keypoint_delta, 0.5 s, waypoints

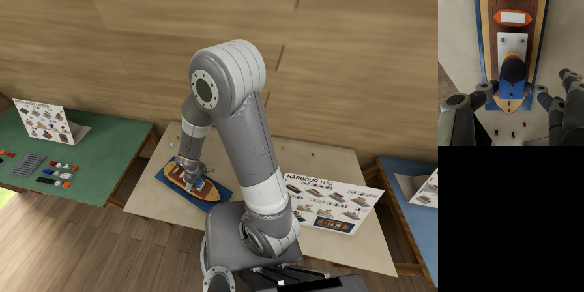R -112 792 319, 2 100 3, 54 -4 84, 42, tips 0 -33 176, 30 96 176, 0 31 177, -30 97 176. Base. Camera 926, 0 82 57, 100 0 0

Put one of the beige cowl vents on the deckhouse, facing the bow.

R500491500494501493504501508t500495500i500521487m500505501r500520487 B500500500
